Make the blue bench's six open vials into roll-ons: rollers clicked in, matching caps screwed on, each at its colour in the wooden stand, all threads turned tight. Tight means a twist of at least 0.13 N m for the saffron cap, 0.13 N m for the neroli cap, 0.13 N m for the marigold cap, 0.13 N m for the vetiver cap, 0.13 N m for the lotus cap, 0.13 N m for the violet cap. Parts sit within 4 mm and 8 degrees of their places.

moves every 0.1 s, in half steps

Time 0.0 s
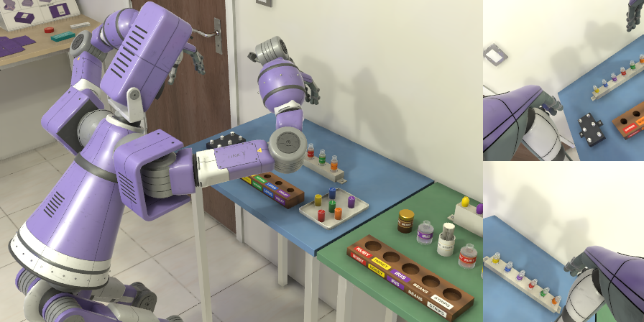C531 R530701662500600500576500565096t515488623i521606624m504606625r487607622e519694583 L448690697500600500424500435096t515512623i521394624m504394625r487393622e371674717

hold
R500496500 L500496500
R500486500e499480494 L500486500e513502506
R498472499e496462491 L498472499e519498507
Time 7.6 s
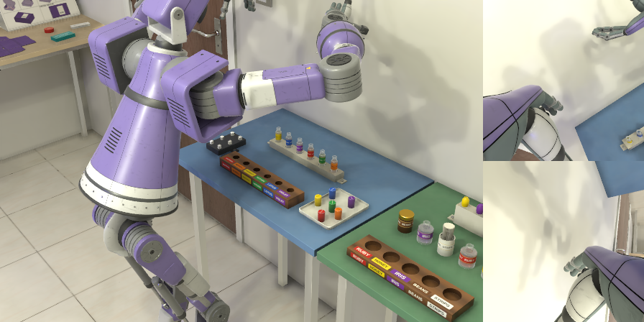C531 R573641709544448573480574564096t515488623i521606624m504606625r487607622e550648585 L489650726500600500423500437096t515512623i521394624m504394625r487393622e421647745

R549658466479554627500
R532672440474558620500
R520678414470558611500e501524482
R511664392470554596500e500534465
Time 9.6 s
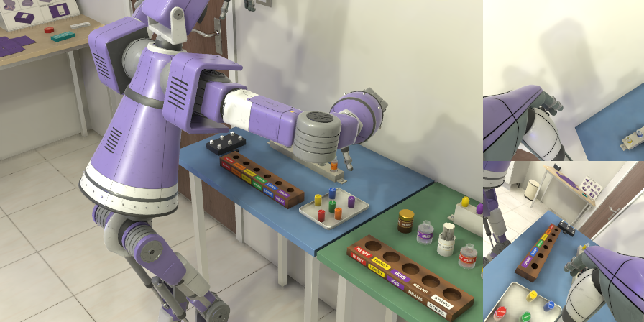C531 R554723621501600500444500583096t515488623i521606624m504606625r487607622e532663542 L489650726500600500423500437096t515512623i521394624m504394625r487393622e421647745

R495498492500502504500
hold
R500500500
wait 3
Ri501500500r500495501
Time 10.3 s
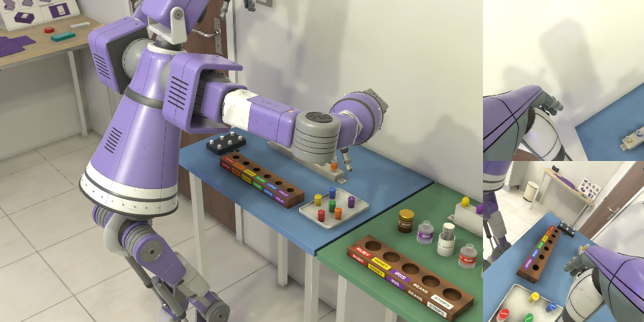C531 R553723620500600500444500583096t515488623i521606624m504606625r487607622e531662541 L489650726500600500423500437096t515512623i521394624m504394625r487393622e421647745

Rm501500500r500472499
Ri502500500m502500500r501440477
Rr502441452
Rr504466451
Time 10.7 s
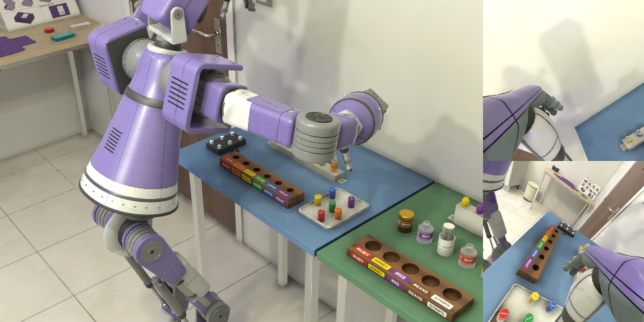C531 R553723620500600500444500583096t515488623i523606624m506606625r490543589e531662541 L489650726500600500423500437096t515512623i521394624m504394625r487393622e421647745

Rr502491467
Rr500499487
Rr500500494
L500502500
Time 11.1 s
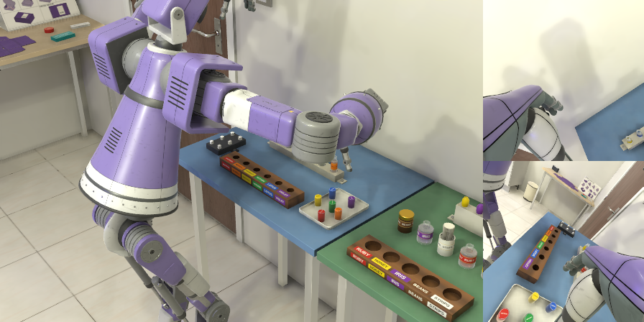C531 R553723620500600500444500583096t515488623i523606624m506606625r490540567e531662541 L489650726500600500423500437096t515512623i521394624m504394625r487393622e421647745

Rr500500499 L502510501501506503500
L508526502500516507500
L512548503498528511500e486518503
L517572503498540515500e479522504
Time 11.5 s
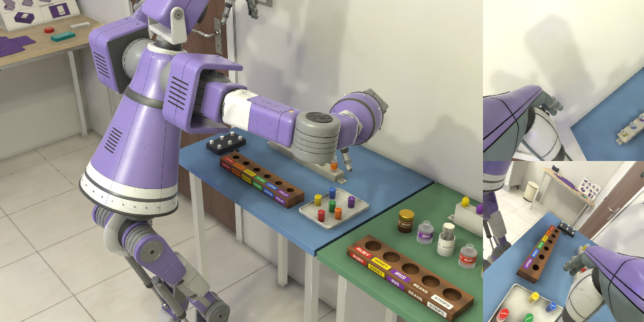C531 R554723620500600500444500583096t515488623i523606624m506606625r490540566e531662541 L490657726495600500415495448096t515512623i521394624m504394625r487393622e420650745

L518592501497550517500e474532505
L516610500495558516500e469540505
L513626498494564513500e463546503
L507634497491568506500e457548502
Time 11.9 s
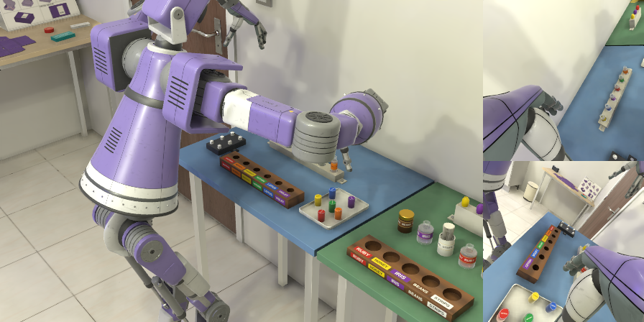C531 R554723620500600500444500583096t515488623i523606624m506606625r490540566e531662541 L493680726484599502402484488096t515512623i521394624m504394625r487393622e414657746

L500638493490566501500e452544499
L492636493490560497500e453540497
L487628490492556490500e452534494
L480622490491548488500e451534492
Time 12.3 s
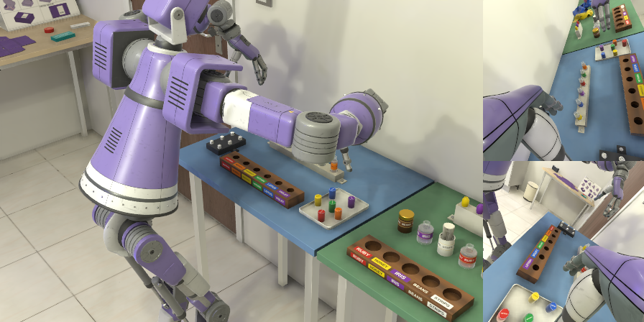C531 R553723620500600500444500583096t515488623i523606624m506606625r490540566e531663541 L492708724488599501406488531096t515512623i521394624m504394625r487393622e404666746

L477606491493540484500e454526491
L476590493496530484500e461520491
L481572493497522486500e469516493
L484548495499514490500e478510494
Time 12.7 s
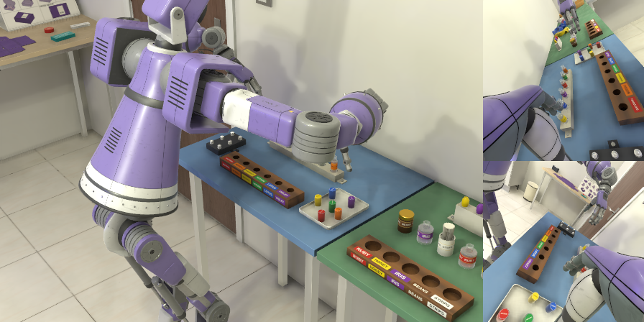C531 R553723620500600500444500583096t515488623i523606624m506606625r490540566e531662541 L488725722498600500413498549096t515512623i521394624m504394625r487393622e396670744

L489530498501508494500e486506496
L497514498e494502499
hold
hold
hold
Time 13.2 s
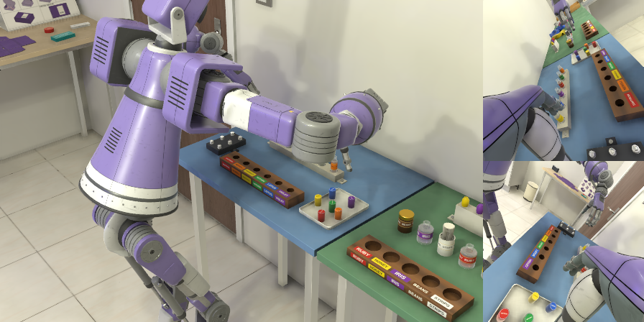C531 R553723620500600500444500583096t515488623i523606624m506606625r490540566e531662541 L487728722500600500414500551096t515512623i521394624m504394625r487393622e395671743

hold
Lr500501500
Li501500500m501500500r500518501
Li502500500r501548490
Lm502500500r502563461
Li502500500r502545449
